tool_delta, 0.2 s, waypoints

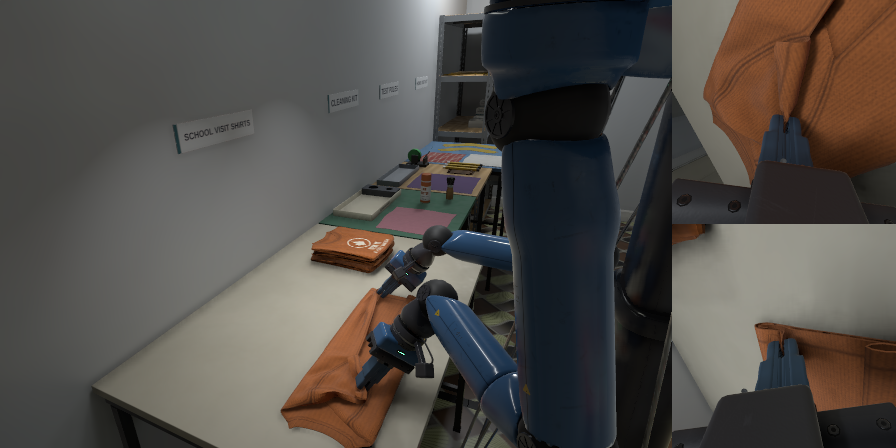R 111 594 966, -56 79 27, 71 62 -35, 3. L 35 592 629, -61 79 -4, 79 61 8, 3. Base. Camera 619, -1 37 93, 100 3 0

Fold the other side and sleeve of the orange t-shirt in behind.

R500498500500500500502 L502496501500499501497 B500500500
